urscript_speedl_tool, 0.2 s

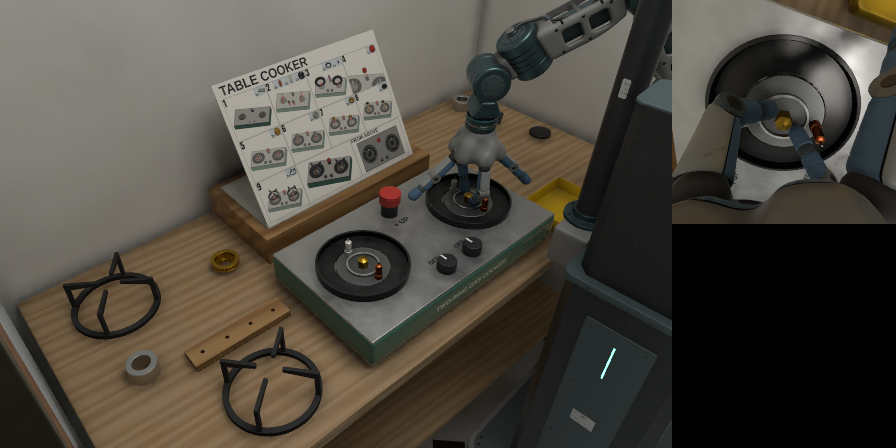R 266 731 975, 0 100 0, 20 0 -98, 25, tips 0 -22 157, 124 0 138, 0 22 157, -124 0 138. Base. Camera 832, -1 64 77, 100 2 0

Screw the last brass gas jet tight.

speedl(in_tool([-0.001, -0.002, 0.000, -0.01, 0.00, -0.04]), a=5)
rq_move(227)
set_thumb([0.000, 0.011, 0.000])
set_index([0.000, 0.000, 0.000])
set_middle([0.000, -0.009, 0.000])
set_ring([0.000, 0.000, 0.000])
set_base([0.000, 0.000, 0.00])
